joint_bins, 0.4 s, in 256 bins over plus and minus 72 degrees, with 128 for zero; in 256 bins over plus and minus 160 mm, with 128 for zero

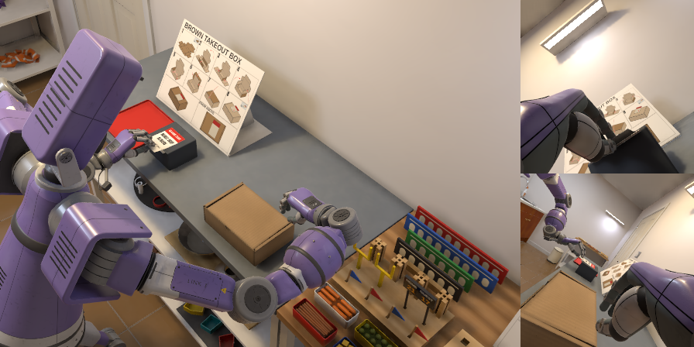R joints 75 43 -40 63 122 -84 -80, 545 -192 137, 3 50 -87, 5 86 50, 12, tips 15 33 124, 21 60 125, 4 60 125, -13 61 122. L joints 77 81 -118 122 -73 -76 138, 431 322 85, 87 1 -50, -50 0 -87, 0, tips 15 -41 124, 21 -53 124, 4 -53 125, -12 -50 122. Torso joints 471. Base. Camera -172 -927 1272, 46 55 -69, 77 -63 1

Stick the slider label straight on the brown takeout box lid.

128 128 128 127 128 128 128 33 128 128 128 128 128 128 128 128 128 128 128 128 133 143 135 144 132 139 121 0 128 129 128 128 128 128 128 128 128 128 127 128 128 128 128 128
